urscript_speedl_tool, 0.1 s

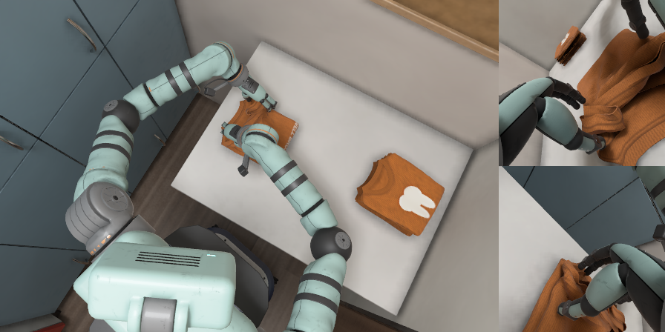R -34 1100 337, 13 99 5, -77 7 64, 56, tips 12 5 104, 18 74 105, 3 74 105. L 28 1100 449, 16 99 -1, -87 15 46, 56, tips 12 -5 105, 18 -73 105, 4 -74 105. Base. Camera 1146, 0 97 23, 100 0 0

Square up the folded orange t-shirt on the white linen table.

speedl(in_tool([-0.008, -0.011, -0.008, -0.29, 0.09, -0.01]), a=5) # right
rq_move(77) # right
set_thumb([0.000, 0.000, 0.000]) # right
set_index([0.000, 0.000, 0.000]) # right
set_middle([0.000, 0.000, 0.000]) # right
speedl(in_tool([0.006, -0.010, -0.004, -0.30, 0.03, 0.02]), a=5) # left
rq_move(78) # left
set_thumb([0.000, 0.000, 0.000]) # left
set_index([0.000, 0.000, 0.000]) # left
set_middle([0.000, 0.000, 0.000]) # left
set_base([0.000, 0.000, 0.00])
